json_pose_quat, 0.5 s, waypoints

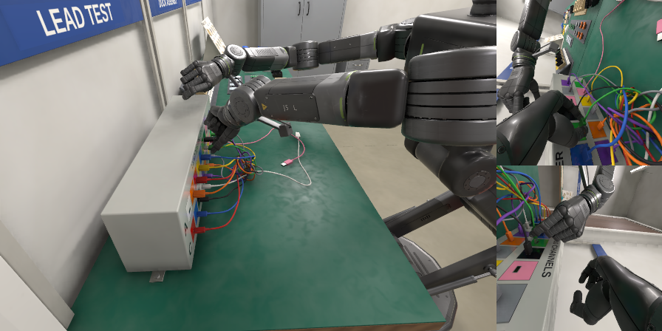R 727 -54 194, 84 33 -42, -17 91 37, 6, tips 17 32 106, 18 62 108, 6 43 74, -10 40 66, -21 39 59. L 642 35 97, 57 -5 -82, 1 100 -6, 3, tips 16 -34 124, 17 -59 125, 6 -45 62, -10 -43 56, -22 -42 51. Base. Camera 572 622 431, -2 -83 -56, -100 4 -2
{"right": {"position": [0.727, -0.054, 0.194], "rotation": [0.494, 0.022, 0.844, 0.209], "gripper": 0.006, "thumb": [0.017, 0.032, 0.106], "index": [0.018, 0.062, 0.108], "middle": [0.006, 0.043, 0.074], "ring": [-0.010, 0.040, 0.066], "little": [-0.021, 0.039, 0.059]}, "left": {"position": [0.642, 0.035, 0.097], "rotation": [0.298, -0.005, 0.954, -0.030], "gripper": 0.003, "thumb": [0.016, -0.034, 0.124], "index": [0.017, -0.059, 0.125], "middle": [0.006, -0.045, 0.062], "ring": [-0.010, -0.043, 0.056], "little": [-0.022, -0.042, 0.051]}, "base": [0.000, 0.000, 0.000]}

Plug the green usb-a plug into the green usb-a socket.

{"right": {"thumb": [0.017, 0.031, 0.107], "middle": [0.006, 0.043, 0.073]}, "left": {"position": [0.644, 0.036, 0.096], "rotation": [0.311, -0.007, 0.950, -0.023], "gripper": 0.000, "thumb": [0.019, -0.062, 0.112], "index": [0.021, -0.031, 0.111], "ring": [-0.011, -0.043, 0.056], "little": [-0.021, -0.041, 0.052]}}
